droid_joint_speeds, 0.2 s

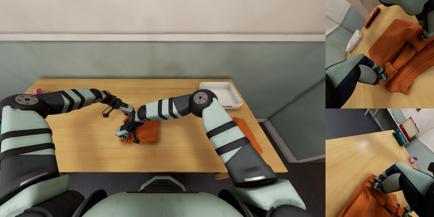R joints 99 -12 62 83 24 -6 -79, 379 215 39, 0 0 -100, -1 100 0, 0, tips 10 29 105, 16 41 105, 5 42 105, -11 39 102. L joints 108 39 37 81 15 -41 -113, 527 213 38, 0 0 -100, -9 100 0, 0, tips 11 -29 105, 15 -42 105, 3 -42 104, -10 -39 103. Torso joints 709. Base. Head 0 52. Camera 130 2 635, 61 0 -79, 0 -100 0

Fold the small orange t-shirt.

[0.01, 0.03, 0.00, 0.03, -0.01, 0.01, 0.00, 1.00, 0.000, 0.000, 0.000, 0.000, 0.000, 0.000, 0.000, 0.000, 0.000, 0.000, 0.000, 0.000, 0.00, -0.01, 0.01, 0.01, 0.00, 0.02, 0.02, 1.00, 0.000, 0.000, 0.000, 0.000, 0.000, 0.000, 0.000, 0.000, 0.000, 0.000, 0.000, 0.000, 0.000, 0.000, 0.000, 0.00, 0.00, 0.00]
